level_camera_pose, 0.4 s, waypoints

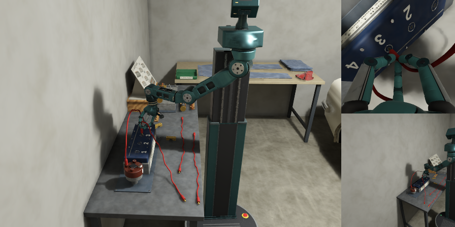R -189 881 1593, -49 81 -31, -77 -57 -29, 8, tips 0 -16 153, 9 5 150, -9 5 150. Base. Camera 1069, 0 44 90, 100 1 0
R453720648451581469423443471008t500500500i500500500m500500500 B500500500

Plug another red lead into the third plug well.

R453725648451581470423443471007i483490488m517490488 B500500499
